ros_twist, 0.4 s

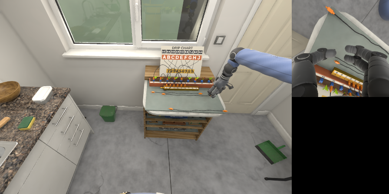R 872 -558 966, 1 1 -100, -47 88 0, 21, tips 0 -22 159, 15 21 160, -15 21 160. Base. Camera 139 -7 1713, 68 2 -73, 2 -100 -1

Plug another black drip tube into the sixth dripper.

twist: {linear: {x: -0.071, y: -0.078, z: -0.009}, angular: {x: 0.03, y: 0.01, z: -1.72}}
gripper: {position: 0.021}
thumb: {thumb_x: 0.000, thumb_y: 0.000, thumb_z: 0.000}
index: {index_x: 0.000, index_y: 0.000, index_z: 0.000}
middle: {middle_x: 0.000, middle_y: 0.000, middle_z: 0.000}
cmd_vel: {linear: {x: 0.000, y: 0.000}, angular: {z: 0.000}}
